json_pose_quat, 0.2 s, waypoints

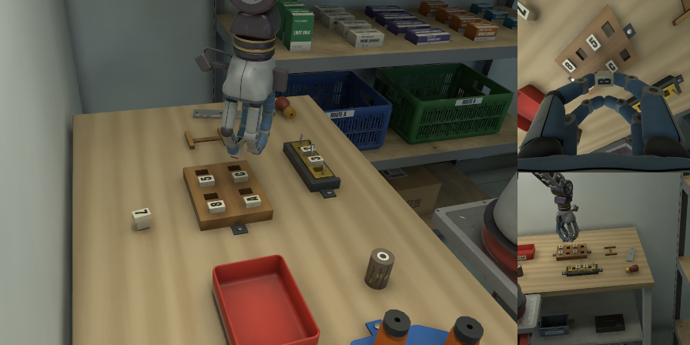R 707 -249 909, 1 0 -100, -61 -79 -1, 21, tips 18 -17 147, 18 19 147, -18 6 143, -18 -6 143. Base. Camera 913 366 1299, -29 -77 -57, -95 31 6
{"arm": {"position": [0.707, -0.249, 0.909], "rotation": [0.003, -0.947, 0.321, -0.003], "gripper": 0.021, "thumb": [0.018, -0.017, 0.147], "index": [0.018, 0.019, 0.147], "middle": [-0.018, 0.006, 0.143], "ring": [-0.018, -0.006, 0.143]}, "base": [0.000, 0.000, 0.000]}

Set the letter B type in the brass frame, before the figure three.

{"arm": {"position": [0.609, -0.249, 0.908], "rotation": [-0.001, -0.808, 0.590, 0.000], "gripper": 0.006, "thumb": [0.018, -0.004, 0.142], "index": [0.018, -0.001, 0.139], "middle": [-0.018, 0.002, 0.141], "ring": [-0.018, -0.002, 0.141]}}
